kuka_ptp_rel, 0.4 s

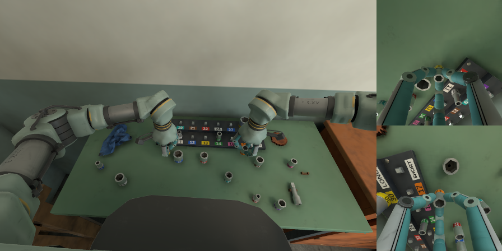R joints 85 39 -109 102 -123 82 86, 476 -200 59, 0 0 -100, -73 68 0, 18, tips 0 -16 145, 15 10 145, -14 9 145. L joints 65 29 -82 103 -149 111 100, 459 114 53, -1 1 -100, 45 89 1, 13, tips 0 14 146, 13 -8 146, -13 -7 145. Torso joints 474. Base. Camera 102 5 644, 63 4 -77, 6 -100 0

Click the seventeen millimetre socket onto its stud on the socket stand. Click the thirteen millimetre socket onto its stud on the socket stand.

R: PTP_REL {A1 0.67, A2 -2.90, A3 0.69, A4 -12.25, A5 5.12, A6 0.17, A7 -12.52}
R: GRIP(15.4)
L: PTP_REL {A1 5.72, A2 -14.43, A3 -4.00, A4 -17.96, A5 4.59, A6 -2.81, A7 -5.66}
L: GRIP(0.0)
L: SET_thumb({thumb_x 0.0, thumb_y -1.3, thumb_z -0.7})
L: SET_index({index_x -2.6, index_y 1.5, index_z -3.1})
L: SET_middle({middle_x 2.7, middle_y 0.6, middle_z -1.8})
SET_torso({t1 0.8})
